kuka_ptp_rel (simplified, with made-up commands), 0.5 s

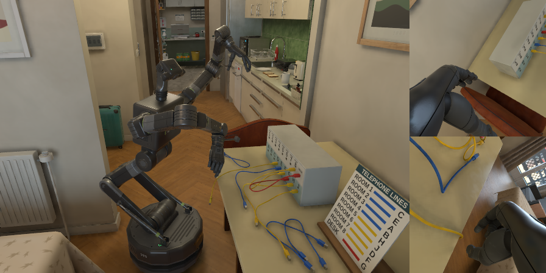R joints 122 15 -122 108 94 -98 140, 433 -137 824, -23 -13 -97, 51 -86 0, 14, tips 16 26 125, 16 67 126, 6 44 74, -10 40 66, -21 39 60. L joints 155 52 -83 88 101 -112 38, 399 300 1266, 0 0 -100, -100 0 0, 96, tips 15 12 123, 21 -106 124, 4 -106 125, -13 -107 122, -28 -104 102. Torso joints 180. Base. Camera 886 -1255 1557, -38 83 -40, 91 41 -2

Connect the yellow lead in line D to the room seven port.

R: PTP_REL {A1 -3.41, A2 -0.97, A3 -1.60, A4 -0.89, A5 -2.69, A6 1.70, A7 1.68}
R: GRIP(14.5)
